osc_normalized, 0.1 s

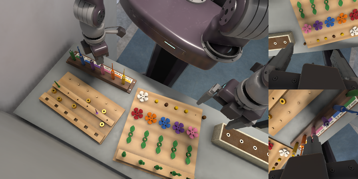R 308 -113 150, -1 -1 -100, -29 -96 1, 3. L 208 313 247, 0 1 -100, 0 -100 -1, 94. Base. Camera 499 199 663, -36 -23 -91, -70 71 10

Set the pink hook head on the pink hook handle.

[-0.002, 0.002, -0.031, 0.000, 0.000, 0.000, 0.99, 0.000, 0.000, 0.000, 0.000, 0.000, 0.000, -1.00, 0.000, 0.000, 0.000]
